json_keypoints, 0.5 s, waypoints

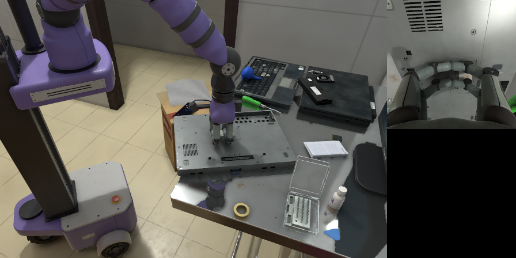R 403 -392 740, 0 0 -100, 32 95 1, 0, tips 18 -7 130, 18 6 130, -18 8 131, -18 -8 131. Camera 86 -946 1311, 30 71 -64, 92 -39 -1
{"arm": {"points": [402.4, -392.4, 860.2, 399.5, -401.3, 740.2, 405.9, -382.3, 740.3], "thumb": [18.4, -7.0, 130.3], "index": [18.4, 5.8, 130.2], "middle": [-18.4, 7.7, 130.6], "ring": [-18.4, -7.9, 130.6]}}

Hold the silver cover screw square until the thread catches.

{"arm": {"points": [395.0, -378.7, 870.0, 391.5, -384.8, 749.8, 408.1, -373.6, 750.4], "thumb": [18.4, -6.4, 129.7], "index": [18.4, 2.7, 128.4], "middle": [-18.4, 4.0, 128.4], "ring": [-18.4, -4.4, 128.4]}}
